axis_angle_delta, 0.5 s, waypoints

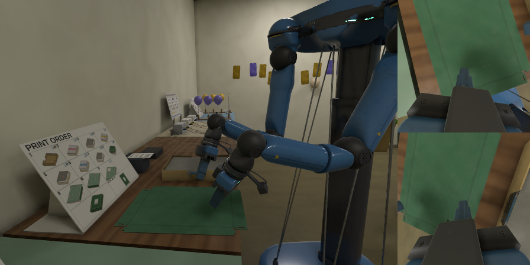R 522 -236 60, 43 8 -90, -19 -97 -17, 0. L 590 -42 58, 22 -45 -87, -90 -44 0, 0. Base. Camera 942 463 395, -51 -84 -19, -85 52 -4

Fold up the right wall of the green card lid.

right position: 4.2 6.1 -1.2; rotation: -0.74 -0.33 0.59 14.3; gripper: 0.0
left position: 2.9 -6.0 -0.8; rotation: 0.00 0.01 -1.00 8.1
base: 0.0 0.0 0.0
